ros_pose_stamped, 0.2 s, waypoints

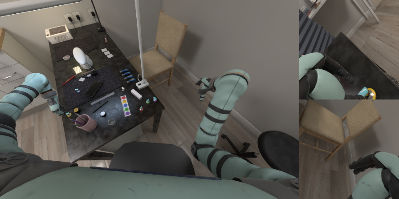R 446 -230 189, 0 0 -100, 100 0 0, 81, tips 13 -10 103, 18 89 104, 3 90 105. L 333 561 51, 0 0 -100, 82 57 0, 14, tips 13 -21 105, 13 -58 106, 5 -36 62. Base. Head 4 53. Camera 121 7 620, 51 4 -86, 7 -100 -1
right_pose: {position: {x: 0.4463, y: -0.2302, z: 0.1895}, orientation: {x: -0.707, y: -0.707, z: 0.001, w: 0.000}}
right_gripper: {position: 0.0806}
right_thumb: {thumb_x: 0.0126, thumb_y: -0.0103, thumb_z: 0.1033}
right_index: {index_x: 0.0178, index_y: 0.0890, index_z: 0.1043}
right_middle: {middle_x: 0.0034, middle_y: 0.0896, middle_z: 0.1053}
left_pose: {position: {x: 0.3328, y: 0.5613, z: 0.0512}, orientation: {x: 0.465, y: 0.886, z: -0.002, w: 0.000}}
left_gripper: {position: 0.0138}
left_thumb: {thumb_x: 0.0128, thumb_y: -0.0207, thumb_z: 0.1046}
left_index: {index_x: 0.0129, index_y: -0.0575, index_z: 0.1056}
left_middle: {middle_x: 0.0053, middle_y: -0.0365, middle_z: 0.0620}
base: {forward: 0.0000, left: 0.0000, turn_left: 0.000}
head: {pan: 0.073, tilt: 0.922}

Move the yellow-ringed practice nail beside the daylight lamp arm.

right_pose: {position: {x: 0.4465, y: -0.2300, z: 0.1895}, orientation: {x: -0.707, y: -0.707, z: 0.000, w: 0.000}}
left_pose: {position: {x: 0.3330, y: 0.5602, z: 0.0452}, orientation: {x: 0.525, y: 0.851, z: -0.003, w: 0.000}}
left_gripper: {position: 0.0136}
left_thumb: {thumb_x: 0.0128, thumb_y: -0.0199, thumb_z: 0.1046}
left_index: {index_x: 0.0128, index_y: -0.0573, index_z: 0.1056}
left_middle: {middle_x: 0.0052, middle_y: -0.0365, middle_z: 0.0621}
